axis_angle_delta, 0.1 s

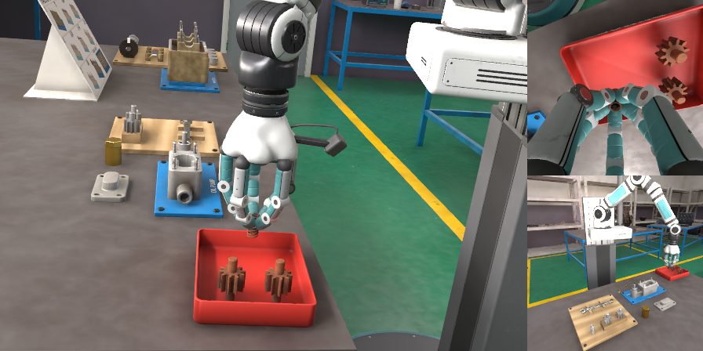R 404 413 88, 0 0 -100, 86 52 0, 10, tips 0 -13 147, 13 -4 147, 8 11 146, -8 10 147, -13 -4 146. Camera 346 1198 441, 6 -94 -35, -99 -10 9

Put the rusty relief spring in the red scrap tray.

position: 0.1 0.0 -2.9; gripper: 0.0; thumb: 0.0 0.8 -0.4; index: -1.4 0.2 -0.8; middle: -0.8 -0.8 -0.7; ring: 0.9 -1.1 -0.8; little: 1.0 0.3 -0.6
